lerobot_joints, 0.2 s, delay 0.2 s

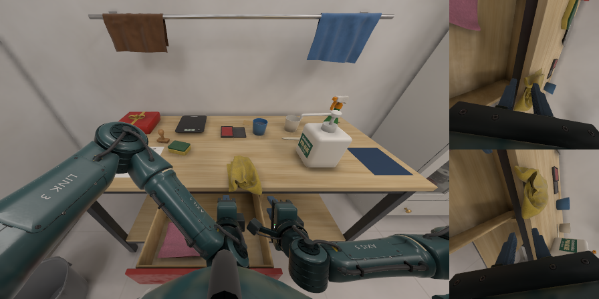R joints 47 49 -93 142 -15 -93 2, 380 -148 785, 86 1 -51, 51 0 86, 30. L joints 88 0 -124 123 25 -105 44, 385 -5 786, 86 1 -51, 51 -1 86, 30. Torso joints 277. Base. Head 0 38. Camera 116 0 1218, 79 0 -62, 0 -100 0
{"right_j1.pos": 46.7, "right_j2.pos": 48.9, "right_j3.pos": -93.5, "right_j4.pos": 142.3, "right_j5.pos": -15.3, "right_j6.pos": -93.4, "right_j7.pos": 1.5, "right_grip.pos": 28, "left_j1.pos": 88.3, "left_j2.pos": -0.2, "left_j3.pos": -123.7, "left_j4.pos": 123.4, "left_j5.pos": 25.0, "left_j6.pos": -105.3, "left_j7.pos": 43.8, "left_grip.pos": 27, "t1.pos": 277.1, "forward.pos": 0.0, "left.pos": 0.0, "turn_left.pos": 0.0, "pan.pos": -0.1, "tilt.pos": 38.0}

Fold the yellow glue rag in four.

{"right_j1.pos": 45.8, "right_j2.pos": 48.7, "right_j3.pos": -94.4, "right_j4.pos": 141.8, "right_j5.pos": -17.9, "right_j6.pos": -93.2, "right_j7.pos": 2.0, "right_grip.pos": 28, "left_j1.pos": 87.9, "left_j2.pos": -0.7, "left_j3.pos": -124.3, "left_j4.pos": 123.0, "left_j5.pos": 24.2, "left_j6.pos": -105.8, "left_j7.pos": 44.2, "left_grip.pos": 27, "t1.pos": 277.0, "forward.pos": 0.0, "left.pos": 0.0, "turn_left.pos": 0.0, "pan.pos": -0.1, "tilt.pos": 38.0}
